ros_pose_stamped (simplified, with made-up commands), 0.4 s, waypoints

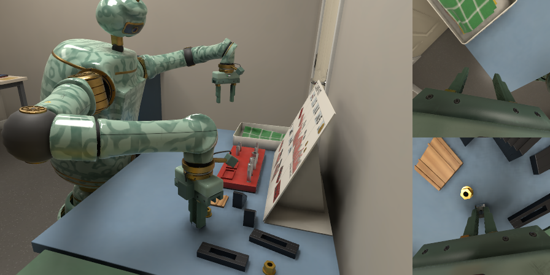R 436 -441 20, 0 1 -100, 70 -71 -1, 13. L 514 236 144, 0 -1 -100, -90 -44 0, 55. Base. Camera 467 -986 430, -2 93 -36, 100 3 2
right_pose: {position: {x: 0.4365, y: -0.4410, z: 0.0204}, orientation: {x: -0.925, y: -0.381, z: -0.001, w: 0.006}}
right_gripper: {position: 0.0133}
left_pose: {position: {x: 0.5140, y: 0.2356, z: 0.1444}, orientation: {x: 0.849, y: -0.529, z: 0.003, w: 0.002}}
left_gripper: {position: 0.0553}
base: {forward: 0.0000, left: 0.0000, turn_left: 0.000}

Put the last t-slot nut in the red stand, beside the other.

right_pose: {position: {x: 0.4372, y: -0.4411, z: 0.0346}, orientation: {x: -0.924, y: -0.381, z: -0.002, w: 0.005}}
right_gripper: {position: 0.0004}
base: {forward: 0.0001, left: -0.0002, turn_left: 0.000}
